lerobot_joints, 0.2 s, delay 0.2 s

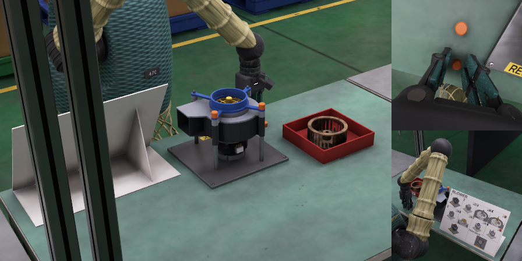R joints 135 0 52 119 -54 -44 93, 505 151 21, 0 0 -100, -11 -99 0, 32. Torso joints 507. Base. Camera 1816 -1129 987, -68 55 -49, 65 76 -4
{"j1.pos": 134.9, "j2.pos": -0.2, "j3.pos": 51.7, "j4.pos": 118.6, "j5.pos": -53.6, "j6.pos": -43.7, "j7.pos": 92.6, "grip.pos": 28, "t1.pos": 507.0, "forward.pos": 0.0, "left.pos": 0.0, "turn_left.pos": 0.0}

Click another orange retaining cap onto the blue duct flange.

{"j1.pos": 135.0, "j2.pos": -0.2, "j3.pos": 51.7, "j4.pos": 118.7, "j5.pos": -53.6, "j6.pos": -43.7, "j7.pos": 92.7, "grip.pos": 7, "t1.pos": 507.0, "forward.pos": 0.0, "left.pos": 0.1, "turn_left.pos": 0.0}
